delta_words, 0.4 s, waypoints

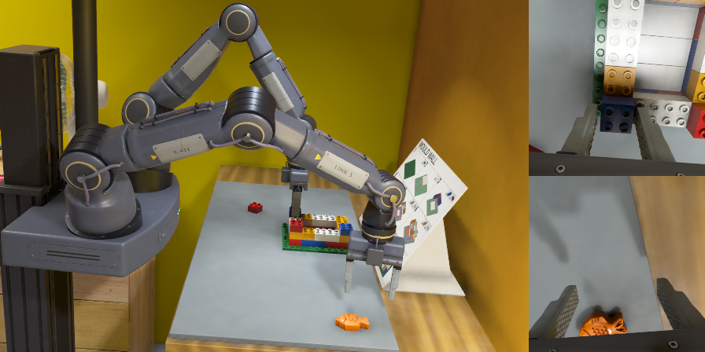R 264 606 1107, 0 100 0, 98 0 -21, 81. L 125 588 1499, 0 100 0, -2 0 -100, 38. Base. Camera 666, 2 32 95, 100 -7 0

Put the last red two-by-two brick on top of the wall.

L up 11 open 2 B500500500
